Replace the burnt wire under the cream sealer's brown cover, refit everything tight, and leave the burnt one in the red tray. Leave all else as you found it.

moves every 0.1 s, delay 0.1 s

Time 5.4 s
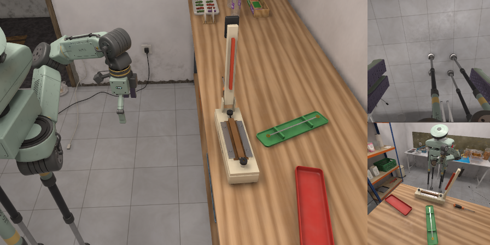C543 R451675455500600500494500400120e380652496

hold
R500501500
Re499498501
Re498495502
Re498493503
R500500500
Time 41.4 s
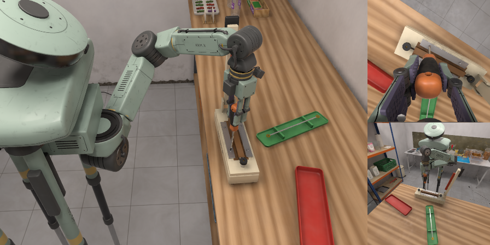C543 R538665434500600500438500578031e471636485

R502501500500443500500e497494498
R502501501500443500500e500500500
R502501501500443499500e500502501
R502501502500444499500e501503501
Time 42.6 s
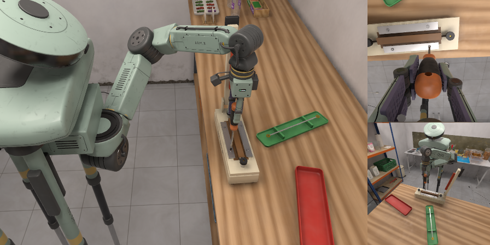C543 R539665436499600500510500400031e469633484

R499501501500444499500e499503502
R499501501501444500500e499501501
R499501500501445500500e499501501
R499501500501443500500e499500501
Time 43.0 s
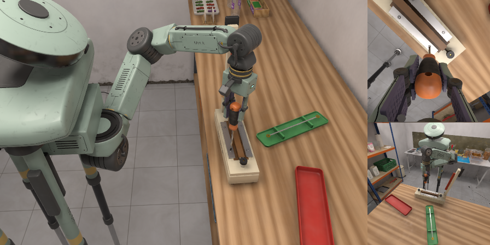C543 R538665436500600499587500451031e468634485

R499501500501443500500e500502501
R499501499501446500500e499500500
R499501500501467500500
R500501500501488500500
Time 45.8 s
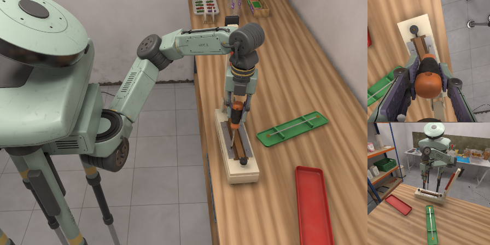C543 R539663434500600500409500541031e475641485

R498500500500556500500e497499501
R498500501500553500500e500502501
R499504501500533500500e499503502
R500508500500508500500e495499502
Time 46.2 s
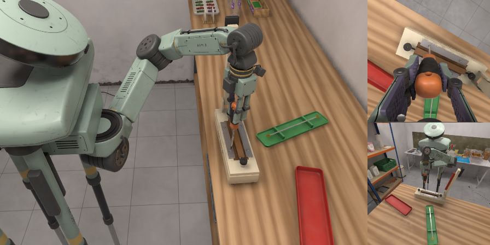C543 R538663434500600500459500591031e475641486

R500506499500478500500e489487498
R502502499500455500500e485478495
R502501500500445500500
R503501500500444500500e492488496
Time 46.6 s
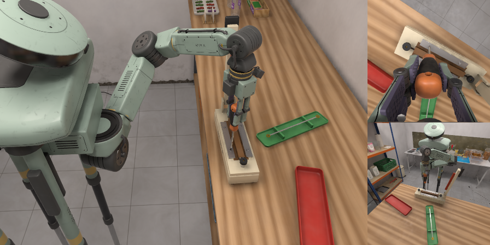C543 R538665434500600500438500578031e471636485

R502501500500443499500e498498499
R502501501500444499500e499499499
R503501501500444499500e500500500
R502501502500444499500e501502501
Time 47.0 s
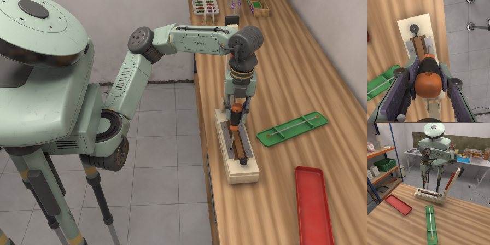C543 R539665434500600500400500504031e469633483

R502501502500443499500e501504502
R502501503500443499500e499502502
R501501502500444499500e497499501
R501501502501443499500e498501501
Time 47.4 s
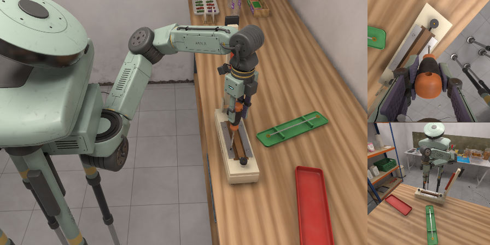C543 R539665435499600500431499428031e469633484

R500501502501443499500e500505503
R500501503500443499500e498503503
R499501502500444499500e496499501
R499501502501443499500e497501501
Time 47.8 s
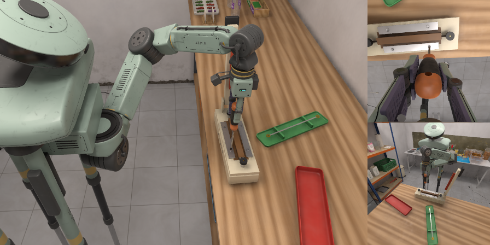C543 R539665436499600500509500400031e469634484

R499501501501443499500e498501501
R499501501501443500500e499501501
R499501501501443500500e498500501
R499501500501444500500e499501501
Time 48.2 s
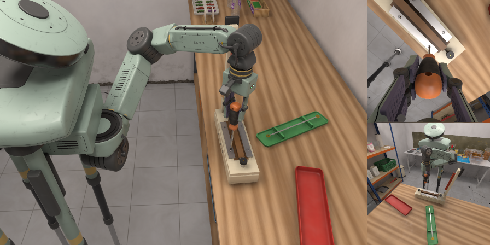C543 R538665436500600499582500443031e468634484

R499501500501443500500e498499500
R499501499501448500500e497497499
R499497500501467499500
R500494500501493499500
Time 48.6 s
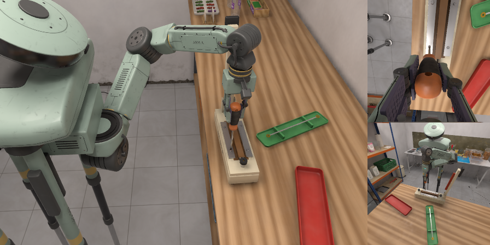C543 R538665436500600499598501522031e467633484

R501493501501522500500
R501497501500545500500
R502499501500555500500e519525507
R502500501501556500500e512513502
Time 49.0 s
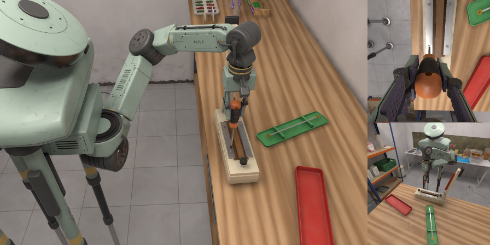C543 R538663436500600500600500496031e471637485

R502500500501557500500e505504500
R502500500500556500500e500498499
R502500500500556501500e500497499
R501500499500556500500e503501499
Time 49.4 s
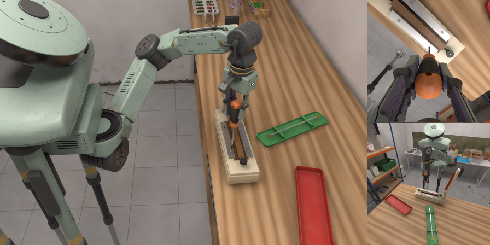C543 R539663436500600500563500422031e474640486

R501499498500557500500e502500499
R501500498500556500500e500497498
R501500498500557500500e502499499
R501500498500557500500e501499499
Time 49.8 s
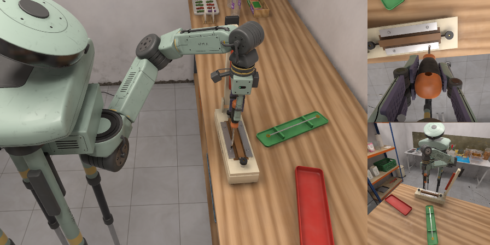C543 R539663436500600500483500401031e474640485

R500500498500556500500e502500499
R500499498500557500500e503503500
R499499498500557500500e501501500
R499500499500556500500e498498500
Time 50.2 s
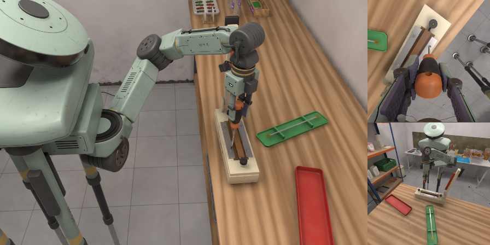C543 R539663435500600500414500449031e476641485

R498500499500555499500e499500501
R498500499500556500500e499501501
R498500499500557500500e498498500
R498499499500557500500e499500500
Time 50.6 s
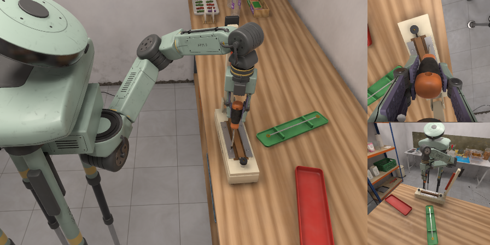C543 R539663434500600500405500531031e475641485

R498499500500557500500e500502501
R498500501500552500500e496497500
R499500501500533500500e495495500
R500500500500511500500
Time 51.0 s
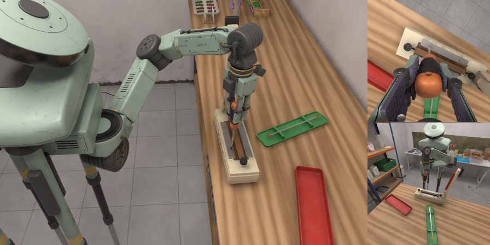C543 R538663434500600500465500594031e474640485

R500500500500502500500
hold
R500500500
R500504500
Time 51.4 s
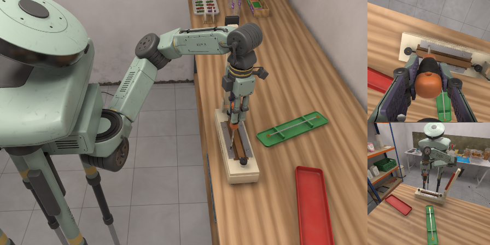C543 R538663434500600500469500595031e474640485

R500508500500496500500
R501506500500476500500e491491499
R502502499500455500500e485478494
R502501499500446500500
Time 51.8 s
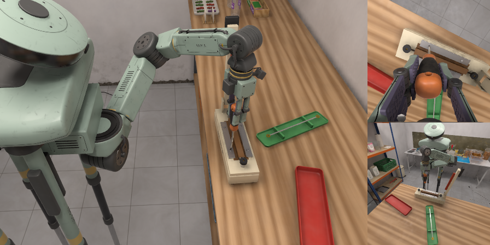C543 R538665434500600500446500584031e473639486

R502501500500445499500e493489496
R502501501500444499500e500500500
R503501501500444500500e502503501
R503501501500444500500e499498499
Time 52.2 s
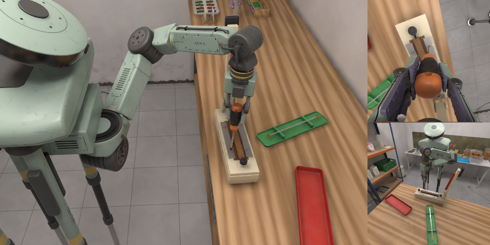C543 R539665434499600500400499505031e470633484

R502501502500443499500e498499500
R501501502500443499500e499502502
R501501502500443499500e501505503
R501501502501444499500e499502501
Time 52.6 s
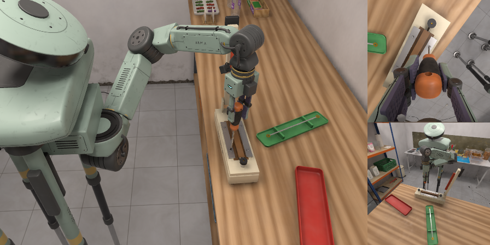C543 R539665435499600500431499427031e469633484

R501501502501444499500e498501501
R500501503500444499500e498502502
R500501503500445499500e499504503
R499502502501443499500e498501502
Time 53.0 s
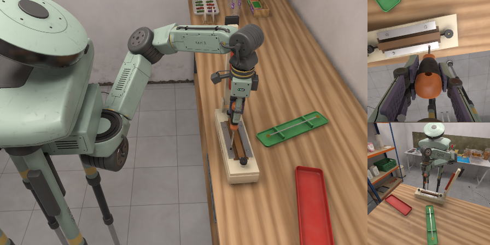C543 R539665436499600499498499400031e469633484

R499502501501442499500e497500501
R499502501501443500500e498502502
R499501501500444500500e500504502
R498501501500443500500e498501501
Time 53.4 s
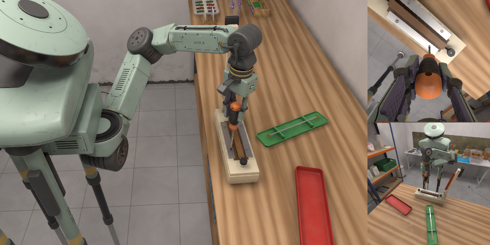C543 R538665436500600500575500433031e468634484

R498501500501443500500e497500501
R499501499501444500500e500501501
R499501499501448500500e501501501
R499500500500467500500
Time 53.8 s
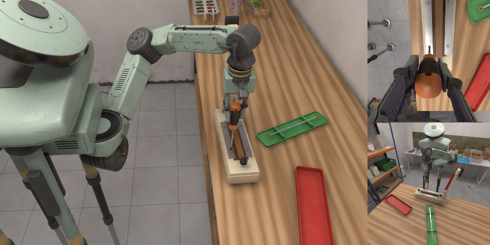C543 R538665436500600500599500512031e468634485

R500498500500488500500
R500496500
R500494500501502500500
R500492502501510500500
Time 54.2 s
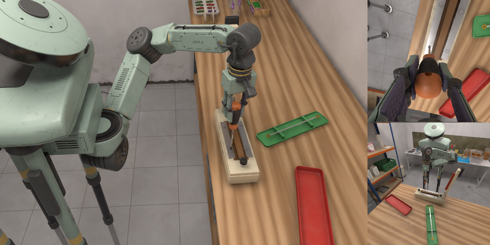C543 R537664436500600500595500531031e468633484

R500492504500519500500
R500495506500532500500
R499499508500543500500e509519507
R499500510500549500500e502511505
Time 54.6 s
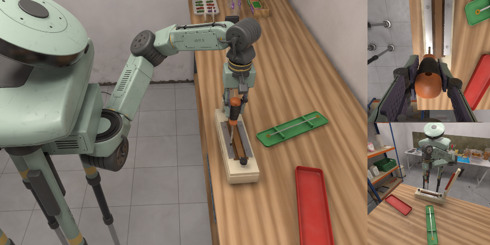C543 R537661438500600500599500485031e471639486

R499500510500552500500e495502503
R499499510500553500500e493498502
R500499510500553500500e494500502
R500500511500554500500e495501502
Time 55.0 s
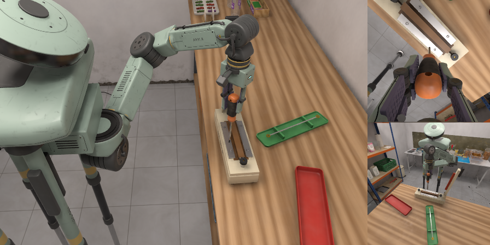C543 R537661443500600500559500419031e469640487

R499500511501554500500e493499502
R499500511501554500500e492496501
R499500510500553500500e496502502
R499500510500554500500e496503503
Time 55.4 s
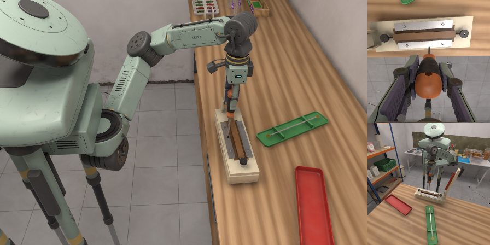C543 R537661447500600500492500400031e467639488

R500500510500555500500e495500502
R500499510500553500500e495499501
R499500510501554500500e495499501
R499500511501554500500e493497501
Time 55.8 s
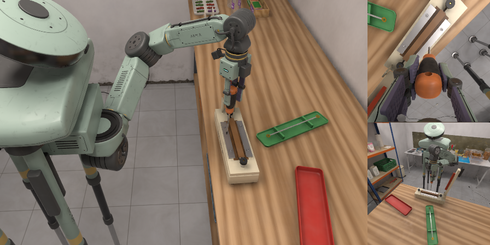C543 R537661451500600500421500438031e465640489

R499500511500553500500e496501502
R499499511500555500500e496502502
R500500510500554500500e494498500
R500500510500553500500e498503502
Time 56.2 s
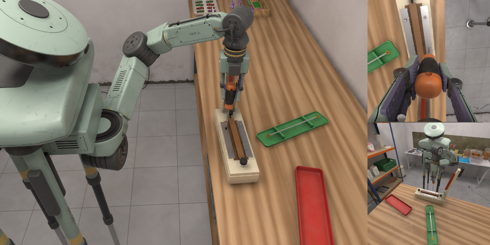C543 R536661456500600500401500515031e463640490

R499499510500554500500e500508504
R499500510500551500500e499505503
R499501509501548500500e497501501
R500503507501537500500e497503502
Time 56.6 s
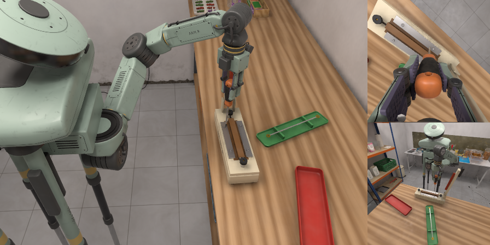C543 R536661461500600500441500581031e462642491

R500504504500524500500e499504502
R500503502500513500500e499503502
R500501501500504500500
hold
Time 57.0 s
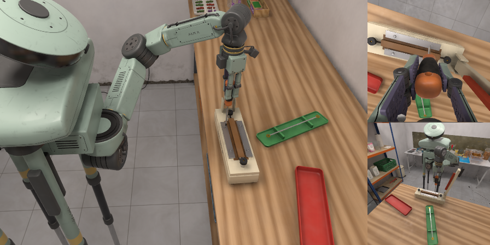C543 R536663462500600500469500595031e462643492

hold
R498502503e495497500
R497503505e490495500
R497503504e490494499
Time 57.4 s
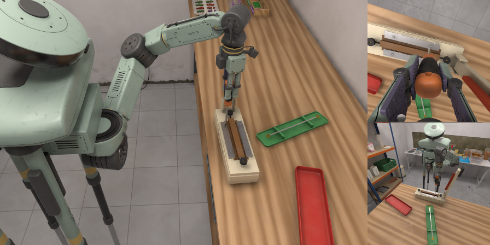C543 R536663463500600500469500595031e461643492

R499503502e493495499
R500505501e496498500
R500506500500496500500e497500501
R501504499500476500500
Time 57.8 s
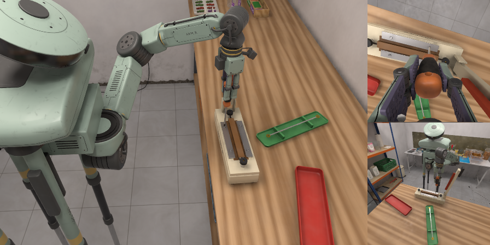C543 R535665464500600500466500594031e457641492

R502503499499455500500e498496498
R502503499499446500500e500499499
R503503499499444500500e502500500
R503503499499444500500e503501500
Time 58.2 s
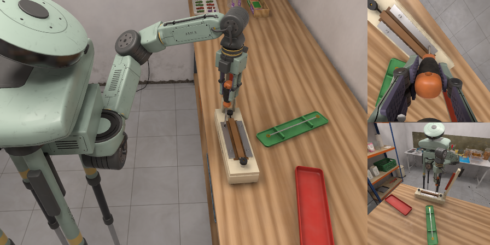C543 R536665464500600500416500555031e457639491

R503503500499443500500e502502500
R503503501499442500500e502501500
R503503501499443500500e501501501
R502502501500444499500e500501501
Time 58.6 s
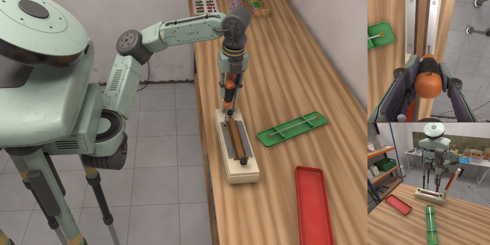C543 R537666464499600500404500473031e458639490

R502502501500444499500e499502501
R502502502499443499500e499502501
R501502503499443499500e499502501
R500502502500443499500e499503502
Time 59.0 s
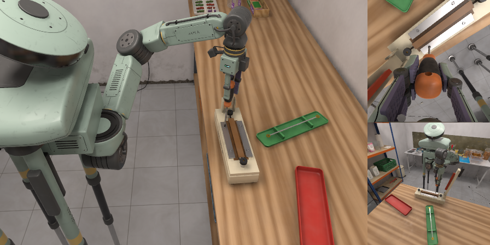C543 R537665465499600500467500406031e458639490

R500502502500443499500e499503502
R500502502500442499500e498503502
R499502502500443499500e498503502
R499502502500444499500e497502502
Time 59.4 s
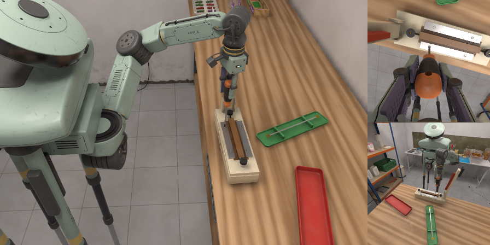C543 R537665466499600500540500409031e458639491

R499502502500443499500e496501501
R499502501500443500500e495501501
R498502500501442500500e497501501
R498502499501444500500e497501501
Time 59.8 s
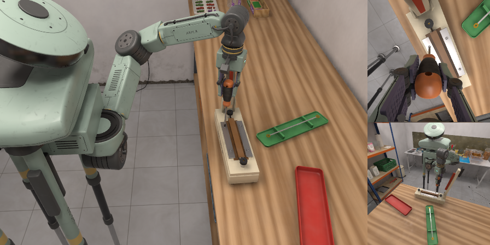C543 R536665466499600499596500471031e457639491

R498502499501447500500e499504502
R499502500500467500500
R500502501500488500500
hold
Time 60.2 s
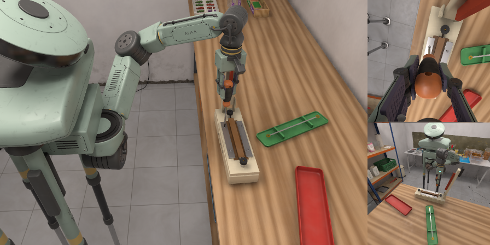C543 R535665466500600499595500530031e456640491

hold
R501498500
R501494500501504500500
R501494500501524500500
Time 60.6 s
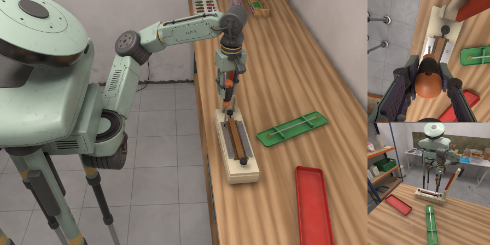C543 R536664466500600500596500529031e457640491

R501497501500545500500e505505501
R503500501500555500500e500497499
R502499501500557500500e502499499
R502499500500557500500e502499499
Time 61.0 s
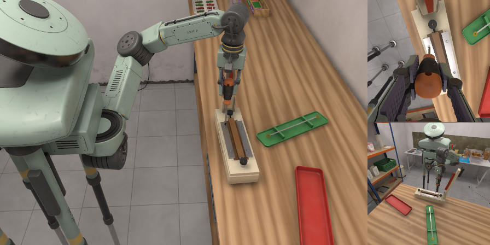C543 R536664466500600500594500466031e458640491

R503500499500556500500e502499499
R502499498500557500500e502499499
R501500498500556500500e504503501
R502500498500557500500e503501500
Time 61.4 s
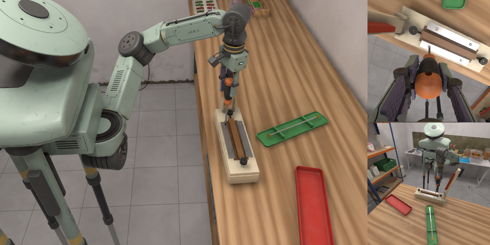C543 R537664466500600500536500407031e459640491

R501500498500558500500e501499499
R500500498500557500500e501502500
R500499498500556500500e500499500
R500500498500557500500e500501501
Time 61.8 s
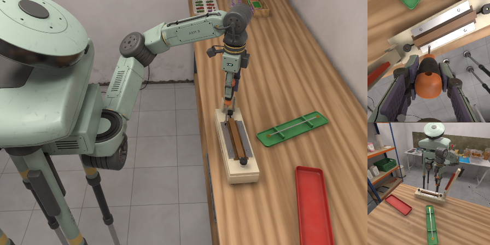C543 R537664465500600500453500412031e460641491

R499500498500557500500e499500500
R498500498500556500500e498500500
R498499498500555500500e498500500
R498499499500557500500e496498500
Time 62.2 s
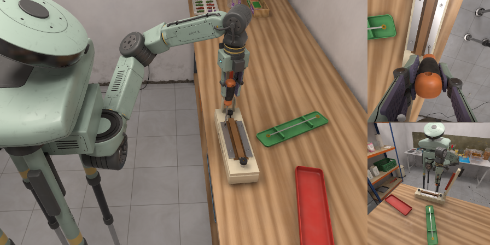C543 R537664464500600500403500478031e460641491

R498500499500557500500e496500501
R497500500500556500500e498501501
R497500500500557500500e497500501
R498500501500557500500e498501501
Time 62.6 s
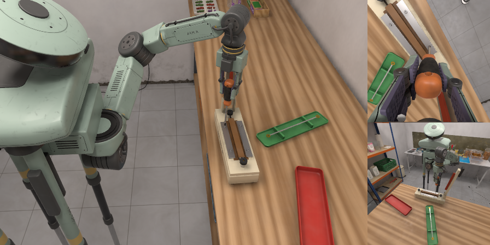C543 R536664464500600500419500559031e459641491

R498500501500554500500e495498500
R499504501500532500500
R500507500500507500500e497500501
R501506500500478500500e496496499
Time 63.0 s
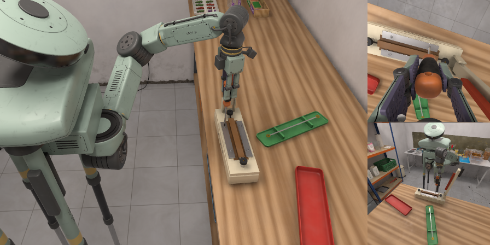C543 R535665464500600500467500594031e458641492

R502502499500455500500e498495498
R502502499500445500500e501497498
R503502499500443500500e501499499
R503502500499443500500e501500500
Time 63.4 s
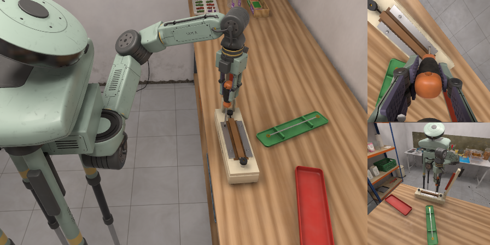C543 R536665464500600500417500555031e457639491

R503502500499442500500e502501500
R503502500500442500500e502501500
R502502501500444500500e502503501
R502502502499444499500e501504502
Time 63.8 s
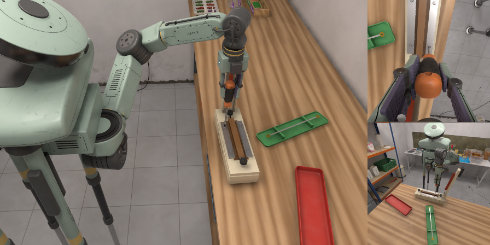C543 R537665464500600501407500463031e458639490

R502502502499443499500e500503501
R502502502500442500500e500502501
R501502502500443500500e499501501
R500502502500443499500e498501501
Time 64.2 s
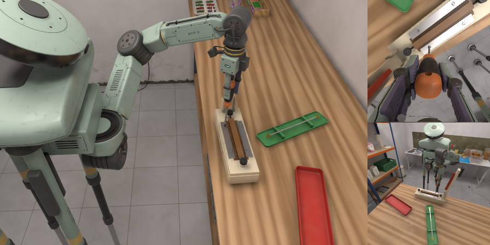C543 R537665465499600500457500410031e459639490

R500502502500442499500e497502501
R500502502500444499500e498502501
R499502502500443499500e497502502
R499502502500443499500e497502502
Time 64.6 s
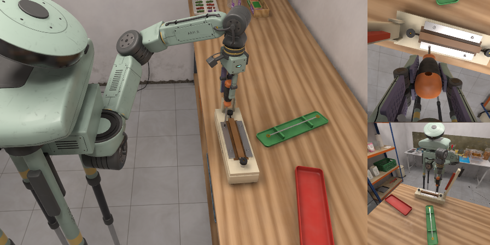C543 R537665466499600500540500409031e458639491

R499502501500443499500e497501501
R499502501500442499500e496501501
R498502500500443499500e496500501
R498502500500443500500e498503502
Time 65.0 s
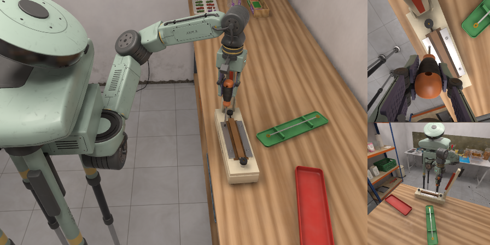C543 R536665466500600500596500471031e457639491

R499501499500447500500e500504502
R500498499500467500500
R500494500500491500500e503501500
R501494501500522499500e506507502
